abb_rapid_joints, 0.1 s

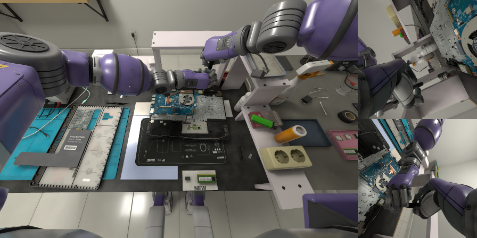R joints 143 52 -126 117 59 -25 -4, 556 -123 200, 57 -12 -81, 20 98 -1, 4, tips 13 37 123, 24 58 125, 6 54 124, -10 43 56. L joints 109 23 -117 88 -110 -27 106, 563 -129 145, 79 -60 -15, 60 80 -5, 8, tips 17 -31 106, 18 -64 108, 7 -43 74, -10 -40 66. Torso joints 382. Base. Head 0 63. Camera 164 0 500, 46 0 -89, 0 -100 0
T_ROB_R: MoveAbsJ [142.8,51.7,-125.5,117.0,59.3,-25.3,-4.0], vmax, fine, tool0;
T_ROB_R: g_MoveTo 4.2;
T_ROB_R: Set_thumb [13.4,37.1,123.3];
T_ROB_R: Set_index [23.7,58.2,125.4];
T_ROB_R: Set_middle [5.7,54.3,123.6];
T_ROB_R: Set_ring [-10.0,43.4,55.7];
T_ROB_L: MoveAbsJ [109.4,22.8,-117.0,87.8,-109.5,-26.6,105.7], vmax, fine, tool0;
T_ROB_L: g_MoveTo 7.8;
T_ROB_L: Set_thumb [17.4,-30.5,106.2];
T_ROB_L: Set_index [17.6,-63.7,107.9];
T_ROB_L: Set_middle [6.7,-43.0,73.9];
T_ROB_L: Set_ring [-10.2,-40.3,65.7];
Set_torso [381.5];
Set_base [0.0,0.0,0.0];
Set_head [-0.1,62.9];

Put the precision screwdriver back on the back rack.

T_ROB_R: MoveAbsJ [142.3,51.6,-125.6,116.7,58.7,-25.5,-3.7], vmax, fine, tool0;
T_ROB_R: g_MoveTo 0.0;
T_ROB_R: Set_thumb [19.5,60.0,113.4];
T_ROB_R: Set_index [20.8,43.5,119.5];
T_ROB_R: Set_middle [5.2,48.8,121.1];
T_ROB_R: Set_ring [-10.3,42.6,55.5];
T_ROB_L: MoveAbsJ [97.3,26.4,-100.7,93.1,-89.1,-15.2,75.1], vmax, fine, tool0;
T_ROB_L: g_MoveTo 7.7;
T_ROB_L: Set_thumb [16.8,-30.1,106.5];
T_ROB_L: Set_index [17.4,-63.5,107.8];
T_ROB_L: Set_middle [6.7,-43.5,73.7];
T_ROB_L: Set_ring [-10.2,-40.3,65.2];
Set_head [-0.1,62.8];
